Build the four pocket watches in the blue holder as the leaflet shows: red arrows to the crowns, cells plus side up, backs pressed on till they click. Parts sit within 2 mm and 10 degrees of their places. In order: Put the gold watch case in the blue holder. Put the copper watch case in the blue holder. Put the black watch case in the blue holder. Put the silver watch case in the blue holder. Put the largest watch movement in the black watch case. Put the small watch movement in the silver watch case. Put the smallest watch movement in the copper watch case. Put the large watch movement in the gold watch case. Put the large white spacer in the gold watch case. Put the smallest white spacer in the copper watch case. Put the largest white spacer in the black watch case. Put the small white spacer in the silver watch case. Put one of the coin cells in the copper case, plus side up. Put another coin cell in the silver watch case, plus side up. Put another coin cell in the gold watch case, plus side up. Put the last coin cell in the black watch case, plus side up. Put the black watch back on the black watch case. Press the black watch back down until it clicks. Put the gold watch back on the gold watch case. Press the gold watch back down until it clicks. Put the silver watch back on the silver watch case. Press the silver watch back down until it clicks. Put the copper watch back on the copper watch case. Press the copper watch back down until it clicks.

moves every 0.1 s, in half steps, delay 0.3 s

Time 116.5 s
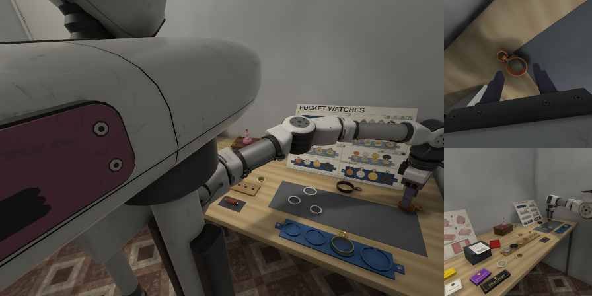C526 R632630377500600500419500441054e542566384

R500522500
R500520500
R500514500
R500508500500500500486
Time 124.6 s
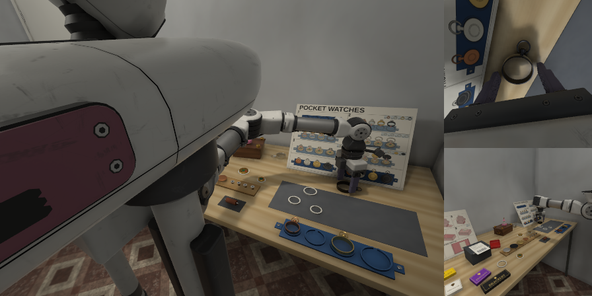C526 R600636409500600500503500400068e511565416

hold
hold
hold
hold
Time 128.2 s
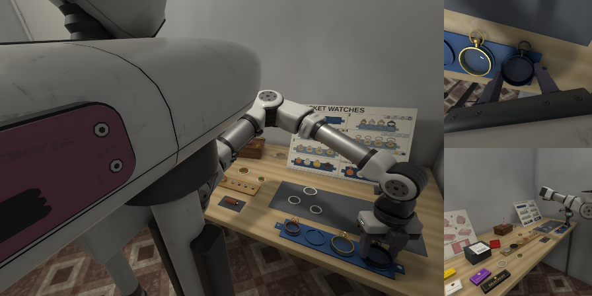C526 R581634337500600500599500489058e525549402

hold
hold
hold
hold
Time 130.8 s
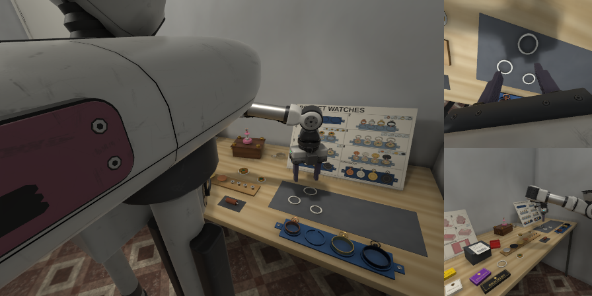C526 R557619409500600500600500503059e469548427

R468514630503432501500
R470516631501432502500
R477514633500436500500
R484514632502442499500
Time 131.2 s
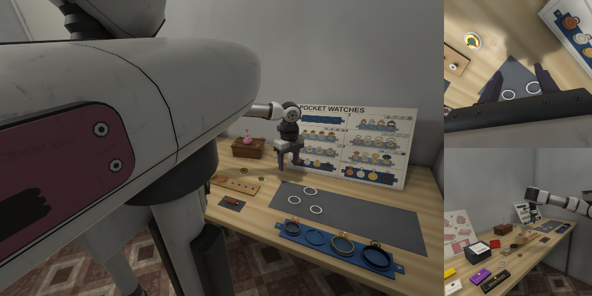C526 R549622436500600500587500549059e461551427

R503512632502462499500
R523512624502482499500
R549516601503494501500
R564520574
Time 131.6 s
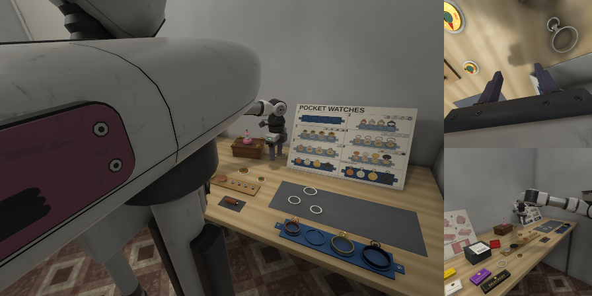C526 R546625464500600499561500579059e464555428

R552526542
R529528519
R510518505
R506508500
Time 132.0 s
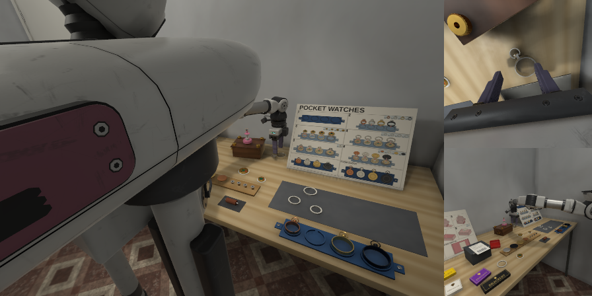C526 R555629480500600499559501581059e483563427

hold
hold
hold
hold
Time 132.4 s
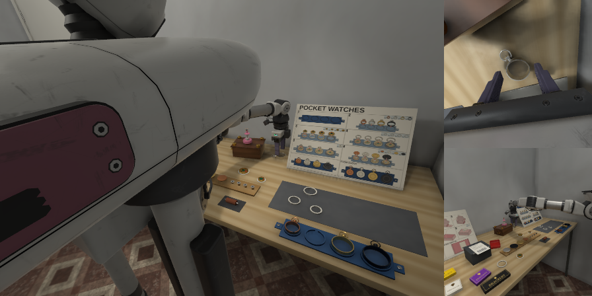C526 R557631481500600500559500581059e485564427

R497506499
R497514497
R497520499
R500520500
R500516500
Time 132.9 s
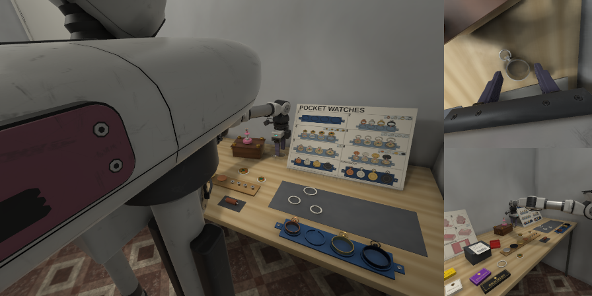C526 R556633481500600500559500581059e484565427

R500510500500500500486
hold
R500502500
hold
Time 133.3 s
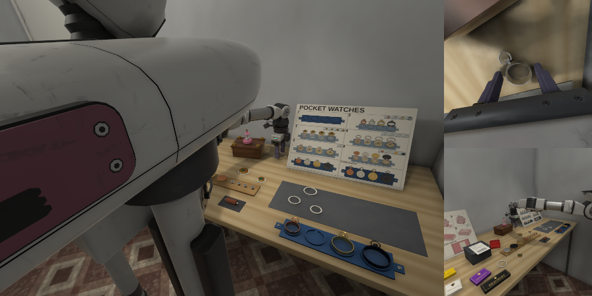C526 R556636481500600500559500581059e484567428

hold
hold
hold
hold
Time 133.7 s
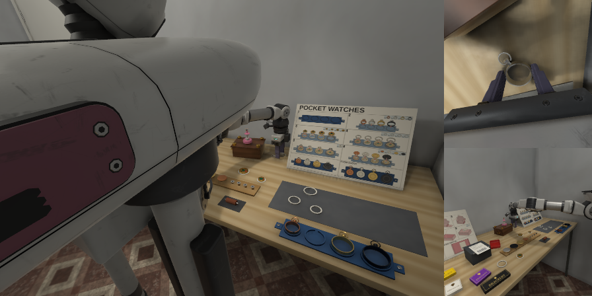C526 R556636481500600500559500581048e484567428

R500486500
R500470500
R497444499
R493422498
R478402493
R467396480
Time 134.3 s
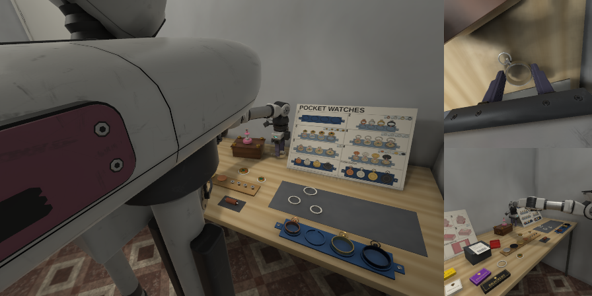C526 R556630481500600500559500581048e484564427

R468422439
R482458396
R494490370
R502506363
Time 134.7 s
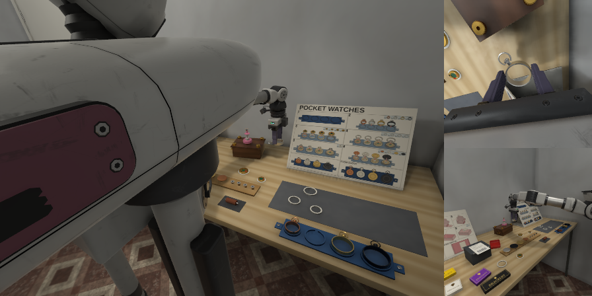C526 R551611475500600501559499581048e475552427

R506514363
R509518364e481490496
R511520370497504499500e493494498
R513520375497510499500
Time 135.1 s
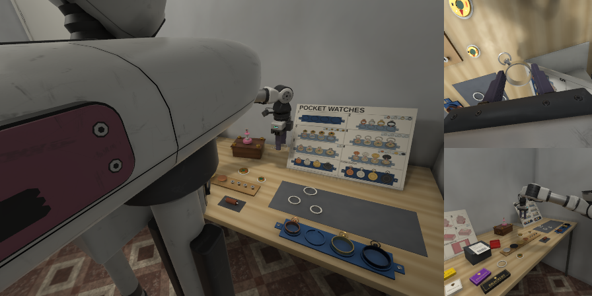C526 R551611448500600501559499580048e464544425

R513520382497532499500
R512520384498556501500
R510520385498576501500
R510518385498588501500
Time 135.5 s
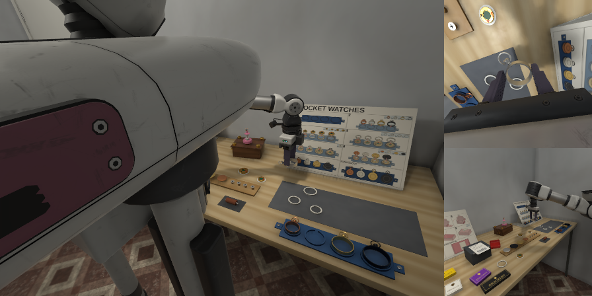C526 R553615422500600501567499574048e464543425

R508518386498592501500
R508516386498592501500
R506516385499592498500e553522499
R504514385499592498500e559524497
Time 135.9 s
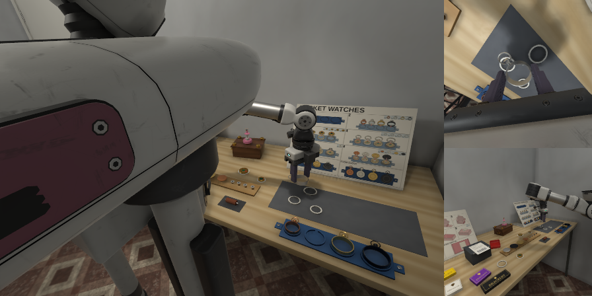C526 R555619398500600500597500523048e471545425

R499512385498592501500e564524495
R494512389498592501500
R480516403500582500500
R470522421500568500500
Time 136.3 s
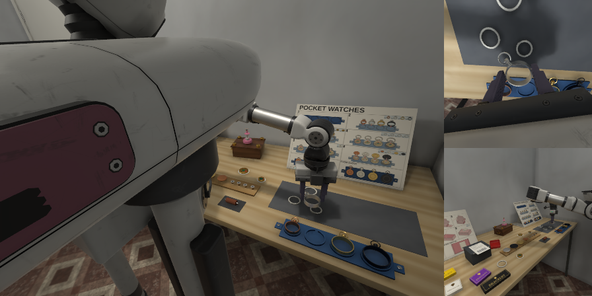C526 R556622374500600500591500458048e483549425

R476528453498544501500
R488532481498522501500
R497522497
R500508500
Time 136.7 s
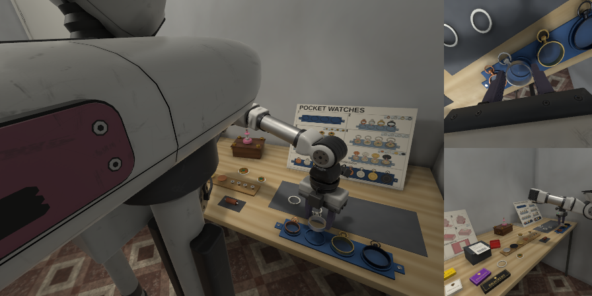C526 R551627358500600500560500420048e492553423

hold
hold
hold
R500506500500508500500
R500514500500514500500
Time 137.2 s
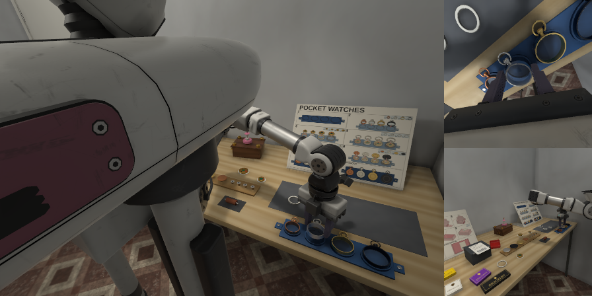C526 R551629357500600500557500418048e493554423

R500518500500512500500
R500518500
R500516500
R500514500
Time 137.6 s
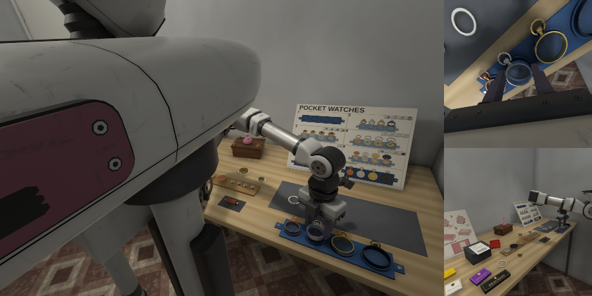C526 R551632357500600500551500414048e493555424

R500510500
R500506500500500500510
R500502500500500500508
hold
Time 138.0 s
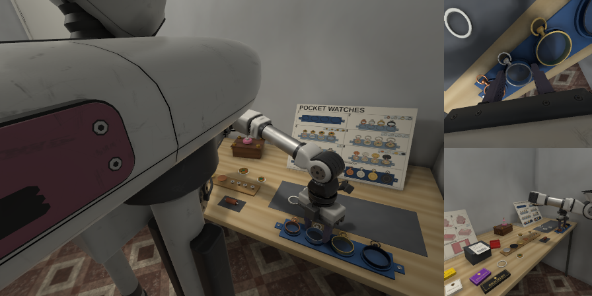C526 R551635357500600500551500414048e494557424

hold
hold
hold
hold
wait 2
